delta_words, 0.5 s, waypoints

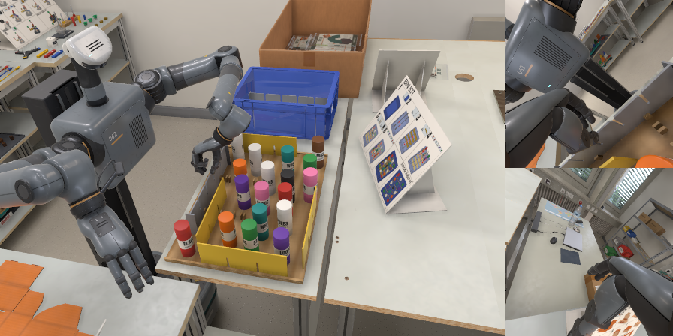R -304 667 531, 0 100 1, 63 1 -77, 96, tips 17 -13 122, 29 106 123, 6 107 125, -18 107 121. L -219 866 1063, -10 97 -20, 97 5 -25, 14, tips 17 -31 123, 25 -62 125, 6 -62 125, -13 -40 67. Camera 1895, -5 63 77, 100 8 0

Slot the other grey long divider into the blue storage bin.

R right 0t500500500 L left 1 down 45 away 1 tipaway 1 cw 1t500500500i501500500r500500499
